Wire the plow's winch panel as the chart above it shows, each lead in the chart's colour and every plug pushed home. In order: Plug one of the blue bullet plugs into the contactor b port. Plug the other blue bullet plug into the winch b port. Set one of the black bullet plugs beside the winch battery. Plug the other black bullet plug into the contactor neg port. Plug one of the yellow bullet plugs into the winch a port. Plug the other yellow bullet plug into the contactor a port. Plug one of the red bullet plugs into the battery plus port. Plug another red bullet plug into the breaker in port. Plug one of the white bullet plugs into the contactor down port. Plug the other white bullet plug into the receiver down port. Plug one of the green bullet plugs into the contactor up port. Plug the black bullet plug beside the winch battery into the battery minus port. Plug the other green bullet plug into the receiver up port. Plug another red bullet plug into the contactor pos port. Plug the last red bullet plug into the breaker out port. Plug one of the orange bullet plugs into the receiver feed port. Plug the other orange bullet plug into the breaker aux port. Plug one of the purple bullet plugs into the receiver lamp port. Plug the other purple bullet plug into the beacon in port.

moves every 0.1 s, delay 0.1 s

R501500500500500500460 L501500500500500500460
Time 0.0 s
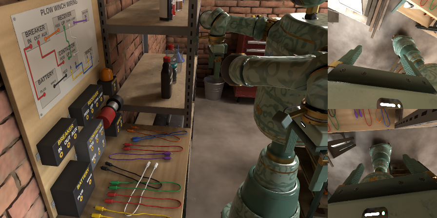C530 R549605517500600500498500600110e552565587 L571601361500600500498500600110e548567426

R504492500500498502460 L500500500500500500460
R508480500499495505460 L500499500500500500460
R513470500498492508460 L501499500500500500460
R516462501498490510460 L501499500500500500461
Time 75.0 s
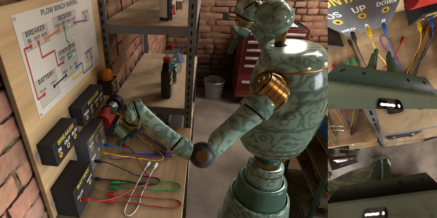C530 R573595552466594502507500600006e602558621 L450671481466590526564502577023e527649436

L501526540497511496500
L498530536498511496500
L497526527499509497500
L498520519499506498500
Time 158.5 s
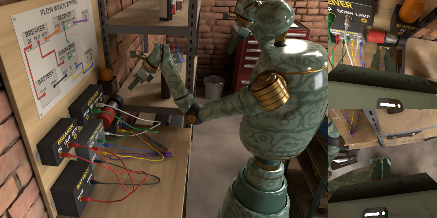C530 R573595552466594502507500600006e602558621 L460628519438577516526500597013e531643485

L510550513500511500500
L509553504500511500500e512531464
L509554501501510499500e513528461
L509554500501510499500
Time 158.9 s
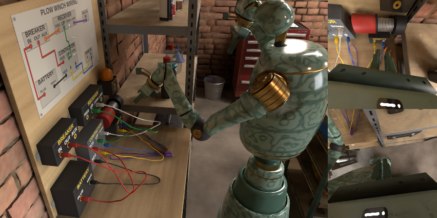C530 R573595552466594502507500600006e602558621 L464651522442577526541500591013e536656471

L509552498500510500500
L509551496500510500500
L507548493500510500500
L505542490500510500500
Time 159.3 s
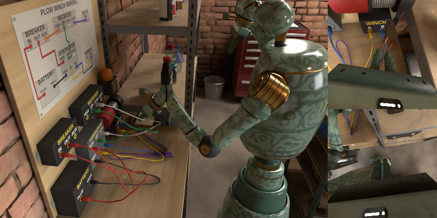C530 R573595552466594502507500600006e602558621 L468676520447577535555500583013e543664457

L505535489500509500500
L504527491501507500500
L502515495501504500500
hold
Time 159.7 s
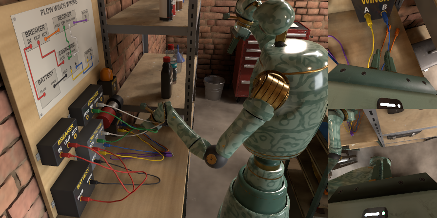C530 R573595552466594502507500600006e602558621 L469686517450576540562500578013e546666448

hold
L500499499
hold
L500501500
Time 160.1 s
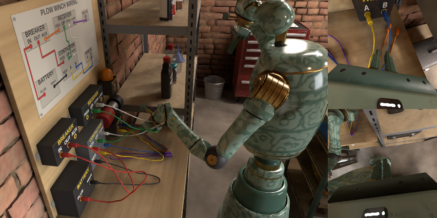C530 R573595552466594502507500600006e602558621 L469686517450576540562500578013e546666447

L500509501500501500500
L499517502
L499517501500501500500
L500514500
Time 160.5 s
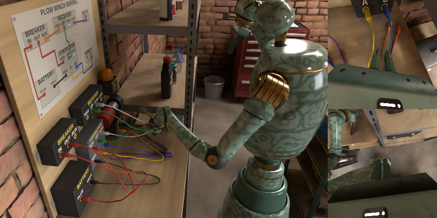C530 R573595552466594502507500600006e602558621 L468692518450577541563500577013e547667447

L500513500
L500512500
L501506500
hold
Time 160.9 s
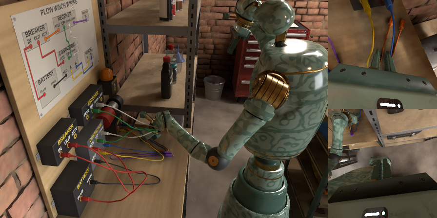C530 R573595552466594502507500600006e602558621 L468696518450576541564499577013e548667447

L500500500
L500500500499500500486
hold
L500500500500500500500
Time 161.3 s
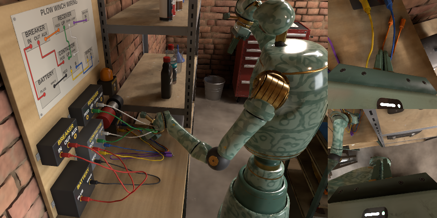C530 R573595552466594502507500600006e602558621 L469696518450577541564500577002e548667447

hold
L501500498
L507498492
L515496485
L520497481
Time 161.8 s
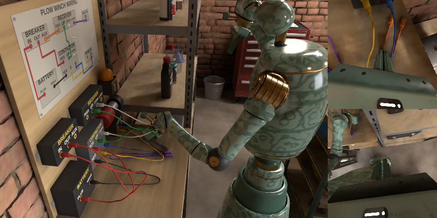C530 R573595552466594502507500600006e602558621 L471696515450577541564500577002e550668443

L522499479
L522499479
L522500480
L518501482
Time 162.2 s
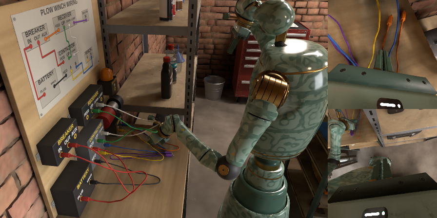C530 R573595552466594502507500600006e602558621 L480695506450576541563500577002e559670433

L514502486500500500520
L508501493
L503500498
hold
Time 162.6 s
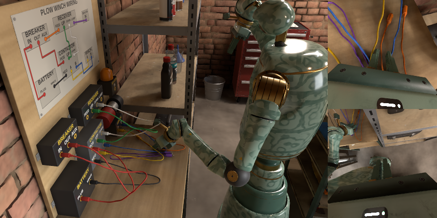C530 R573595552466594502507500600006e602558621 L485696501450576541563500577022e562670429

L499500501
L493500507500501499500
L487499513
L484499517500501500500
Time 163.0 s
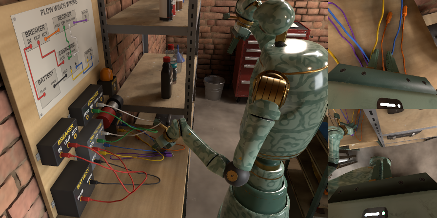C530 R573595552466594502507500600006e602558621 L483696503451577541564499577022e559670432

L483500518
L483499517500501500500
L484499517500502500500
L484499516
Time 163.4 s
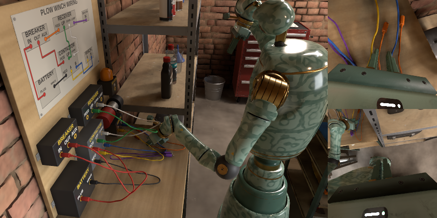C530 R573595552466594502507500600006e602558621 L475696511452577542565499576022e552668440

L487499513
L493499508
hold
L500499500
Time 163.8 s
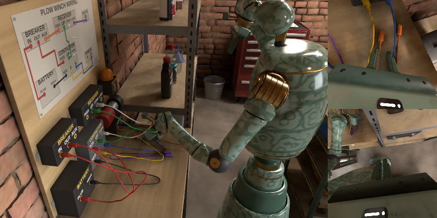C530 R573595552466594502507500600006e602558621 L471696516452577542566500575022e549667444

hold
L498500500
L491500503500499500500
L483500505500498500500
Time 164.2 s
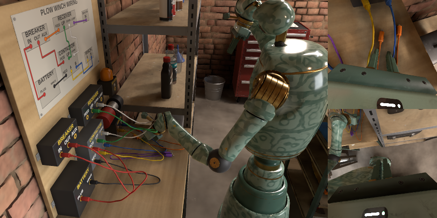C530 R573595552466594502507500600006e602558621 L470696516452577542566500575022e547667445

L482500508
L485500509
L487500509
L489500509
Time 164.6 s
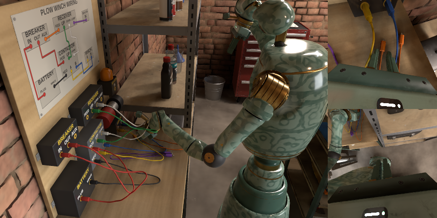C530 R573595552466594502507500600006e602558621 L463696520452577542565499576022e542664450

L494500506
hold
hold
L500500500500500501478
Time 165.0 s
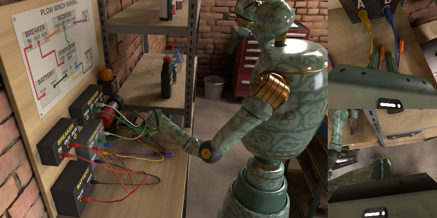C530 R573595552466594502507500600006e602558621 L460696522451577542565500576022e541663452

hold
hold
hold
L503495497
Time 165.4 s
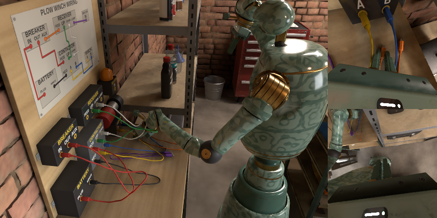C530 R573595552466594502507500600006e602558621 L460696522451577542565500576013e541663452

L509485492
L518479490
L525479491
L532481494
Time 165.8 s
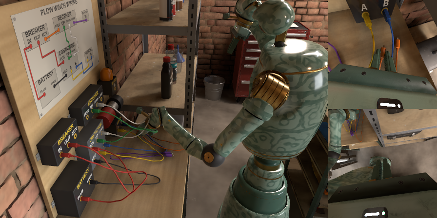C530 R573595552466594502507500600006e602558621 L467689518451576542565500576013e545666447

L538484499
L534480506500496499500
L519472513500489499500
L505466518500483500500
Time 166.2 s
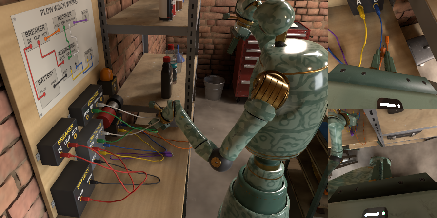C530 R573595552466594502507500600006e602558621 L480679520448577538559500581013e551669451

L497461520500481500500
L492457517500482500500
L489454512500484500500
L486453505500487500500
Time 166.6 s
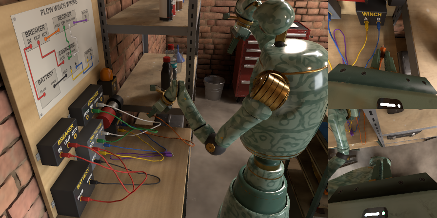C530 R573595552466594502507500600006e602558621 L477661528440577523535499594013e548664474

L482452497500491501500
L480451491500493501500
L479451488500494500500e479470524
L478451486500494500500e477467519
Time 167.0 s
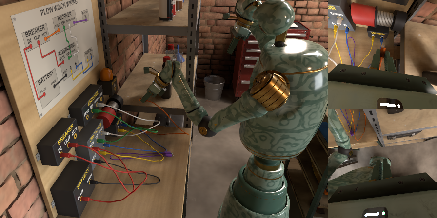C530 R573595552466594502507500600006e602558621 L468640525438577516524499597013e540652488

L478454483500494501500e478467515
L479460475500494501500e480471508
L479468465500496500500e480477498
L480478457500498500500
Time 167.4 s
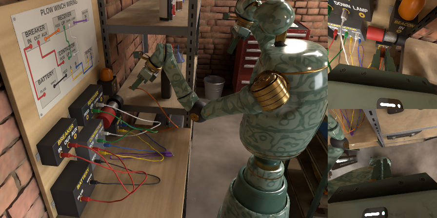C530 R573595552466594502507500600006e602558621 L458622514437577511516499599013e531639491

L483488452
L485496449
L486500448499499501500e487502474
L486501448e487502471
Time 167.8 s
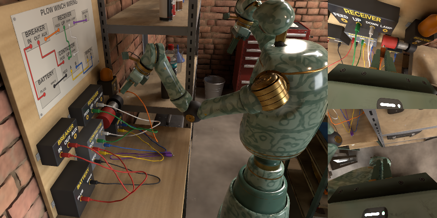C530 R573595552466594502507500600006e602558621 L451620492437577510516499599013e525638483

L486501447e487500471
L485505450500500500500e489501468
L483511455e492505463
L480516464
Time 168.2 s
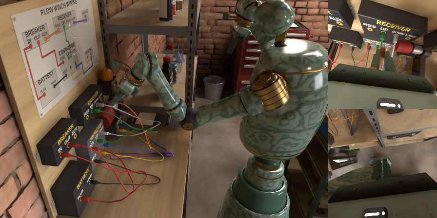C530 R573595552466594502507500600006e602558621 L444622470437577510516500599013e520639468

L477519475
L475517486
L475514496
L482508501
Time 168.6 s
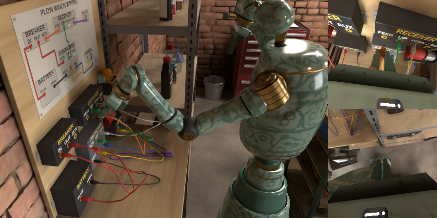C530 R573595552466594502507500600006e602558621 L433630463437577510515500599013e518639456

L492503501
hold
hold
hold
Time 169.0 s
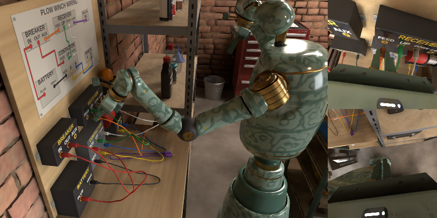C530 R573595552466594502507500600006e602558621 L431631463437577510515500599013e518638455

hold
hold
L497499501
L493499501
L492499501
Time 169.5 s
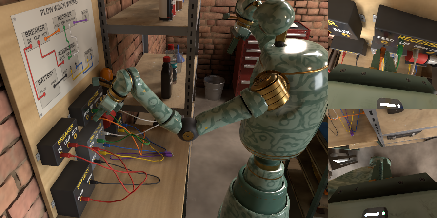C530 R573595552466594502507500600006e602558621 L430631463437577510515500599013e517637454

L492500501
L493500502
L492500502
L490500502
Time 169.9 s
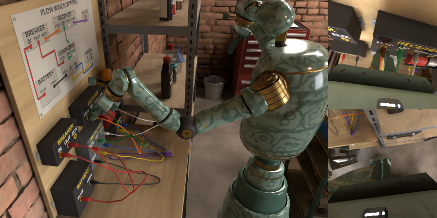C530 R574595552465594502507500600006e602558621 L427631464437577510515500599013e516635454

L489500502
L491500501
hold
hold
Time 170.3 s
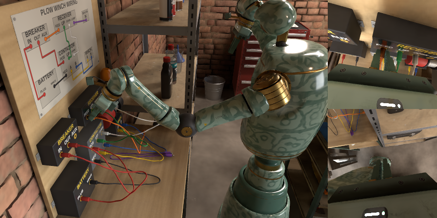C530 R574595552465594502507500600006e602558621 L426631464438578510515500599013e515633454

hold
L496500501
L500500500
L501500500
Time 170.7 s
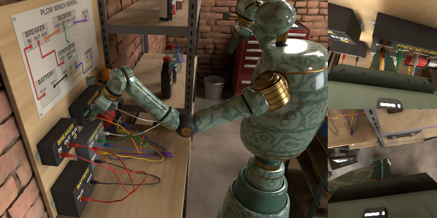C530 R573595552466594502507500600006e602558621 L426631464437577510515500599013e516634454

L501500501500500501510
hold
hold
hold
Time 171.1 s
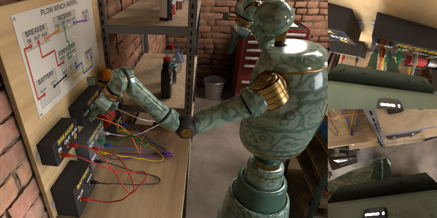C530 R573595552466594502507500600006e602558621 L426631464437577510515500599023e516635454

L502498499500500500503
L511491498
L520485498500500499500
L526483504500501499500
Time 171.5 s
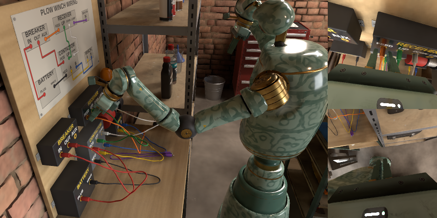C530 R573595552466594502507500600006e602558621 L429629464437577510515500599026e517636456

L528483512500503499500
L527487527500505501500
L526491542501508502500e510508530
L525496550501510502500e512508529
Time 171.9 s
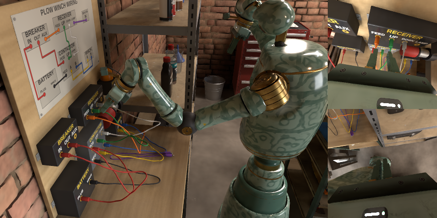C530 R573595552466594502507500600006e602558621 L441622472437576514521500598026e520638468

L523499552500512501500e513507529
L521502553499515500500e512504527
L519505554499516499500e511501524
L517507553499517498500e509500521
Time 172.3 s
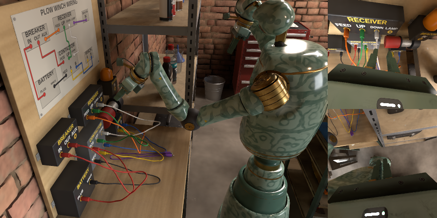C530 R573595552466594502507500600006e602558621 L451623495440575526540501592026e525641479

L517508554499518497500e508499518
L517510552499518497500
L517513547499518498500
L516521540498518497500
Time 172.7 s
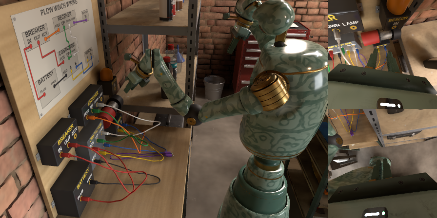C530 R573595552466594502507500600006e602558621 L458627518452578539563500577026e529641486

L514530530496517497500
L511539519494516496500
L510545510493516495500
L509548503492515495500
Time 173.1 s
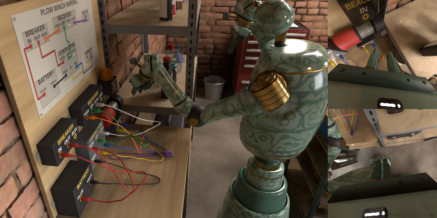C530 R573595552466594502507500600006e602558621 L464642530467584544581501559026e532645484

L507548499492514496500
L507548499493514496500
L507548498493513496500
L507549498493513496500
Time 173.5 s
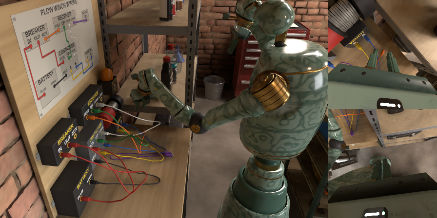C530 R573595552466594502507500600006e602558621 L468666530483591538593501537026e533650479

L506547498493513496500
L506539498494511497500
L505530498495509498500
L503516499497505499500
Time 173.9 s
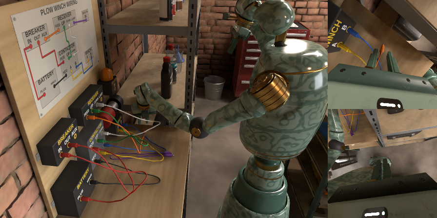C530 R573595552466594502507500600006e602558621 L470683530493595532598499522026e533651476

hold
hold
hold
hold
L499508505504502501496
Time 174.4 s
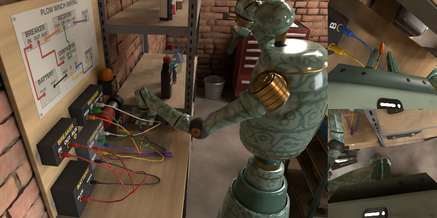C530 R573595552466594502507500600006e602558621 L470685530495595531598499519026e533651476

L498516510508504502500
L498517507506504501500
L499513503503502501500
L500511501
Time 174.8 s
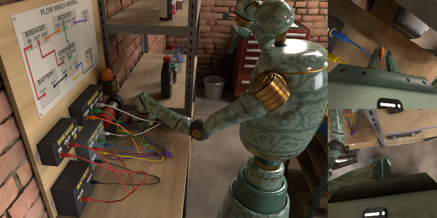C530 R573595552466594502507500600006e602558621 L470692533495592538599499515022e533653474

L501512500
L501507499
hold
L500499500
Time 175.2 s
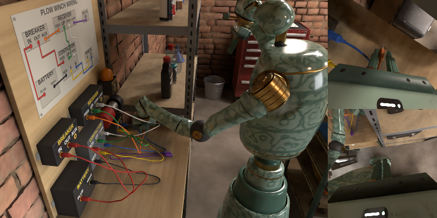C530 R573595552466594502507500600006e602558621 L470696533495592539599500515022e534654474

L500499500500500500478
hold
hold
hold
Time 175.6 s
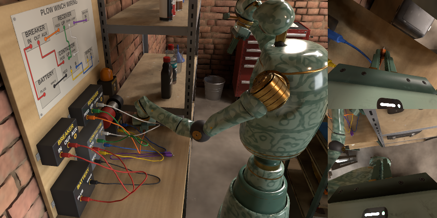C530 R573595552466594502507500600006e602558621 L470695533495592539599500515014e534653474

L501498500
L505488501
L512478501501500500500
L526479500505497501500
L540485497509494502500
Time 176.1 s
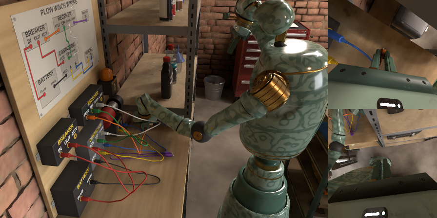C530 R573595552466594502507500600006e602558621 L473689533493591540599500516014e539658473

L548491495511493503500
L552494494512492503500e555533485
L552495492513492502500e559528484
L547494487513492502500e559522480
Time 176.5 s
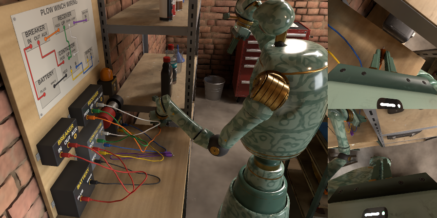C530 R573595552466594502507500600006e602558621 L494685530483583554596502528014e562672465

L537491475512492503500
L525490462510493503500
L510490454507494502500
L498490449505495502500e514501467
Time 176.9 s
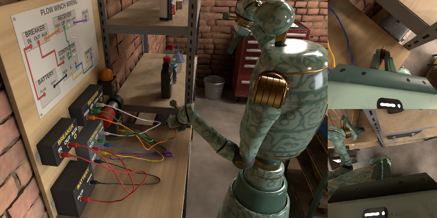C530 R573595552466594502507500600006e602558621 L508681517473572564592500539014e580677452

L493489448504496502500e508499467
L492489447504496502500e506497466
L492489447504495502500e506495466
L491489448504495502500e506494467
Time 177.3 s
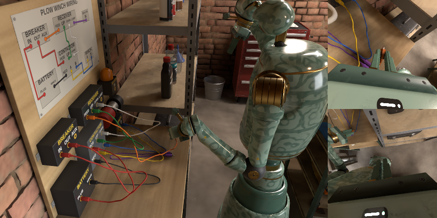C530 R573595552466594502507500600006e602558621 L505676494466567566589500545014e583676437

L489485450504495502500e502492469
L486480454504495502500e495491472
L479471466502493501500e479490474
L473462479500492500500e464487475
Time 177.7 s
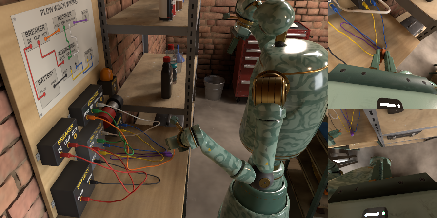C530 R573595552466594502507500600006e602558621 L499668473459562567585500552014e580672424

L470457489499492500500e454482477
L470455495500492500500e451478479
L470454497500492499500e451474482
L470455497500492500500e452470485
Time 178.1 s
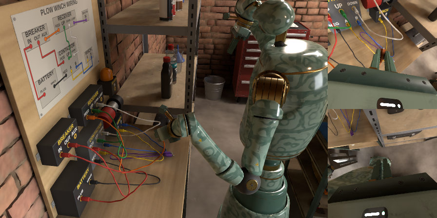C530 R573595552466594502507500600006e602558621 L486649468452563561578499562014e559662414

L469455496499492500500e455466487
L468456495499491500500e458464489
L467463490499490500500e466467493
L467473484499489499500e473472496
